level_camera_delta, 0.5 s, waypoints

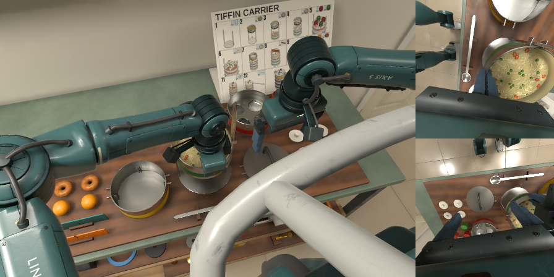R 154 494 330, 0 100 0, -94 0 -35, 110. L -4 594 307, 1 100 1, -23 -1 97, 3. Base. Camera 748, -1 83 55, 100 2 0

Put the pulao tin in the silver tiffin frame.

R500500499 L501571499501500500497 B500500500
